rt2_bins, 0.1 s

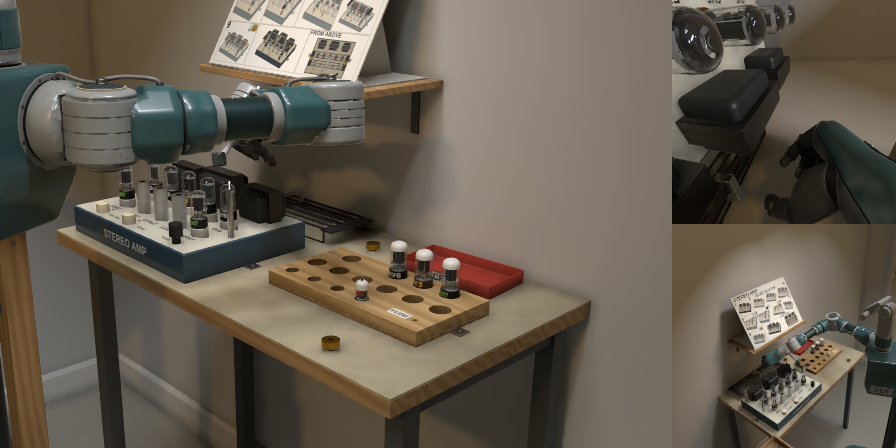R 693 -59 947, 71 -22 -67, 34 94 5, 21, tips 15 21 125, 15 72 126, 6 44 74, -10 40 66, -22 39 60. Base. Camera -825 -877 1361, 87 38 -31, 40 -92 1

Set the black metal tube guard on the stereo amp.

0 133 126 119 130 132 128 198 128 128 128 128 128 128 128 128 128 128 128 128 128 128 128 128 128 128
